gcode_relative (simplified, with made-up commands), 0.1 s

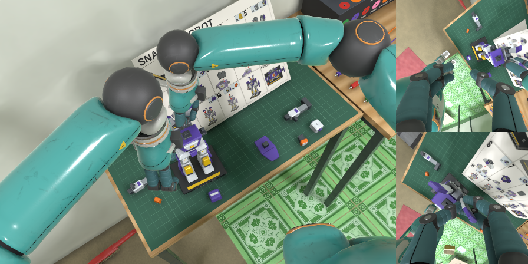R 537 15 237, 9 3 -99, 65 -76 4, 0, tips 0 -6 143, 12 9 146, -12 2 144. L 404 117 334, 1 0 -100, 80 -60 1, 30, tips 0 24 146, 12 -23 147, -12 -23 147. Base. Camera 142 137 898, 46 -16 -88, -52 -84 -12

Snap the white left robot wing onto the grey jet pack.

T1 G91 G1 X-0.4 Y-0.3 Z1.3
T1 M100 (thumb) 0.0 -1.7 0.1
T1 M100 (index) 0.0 2.1 0.0
T1 M100 (middle) 0.0 1.6 0.1
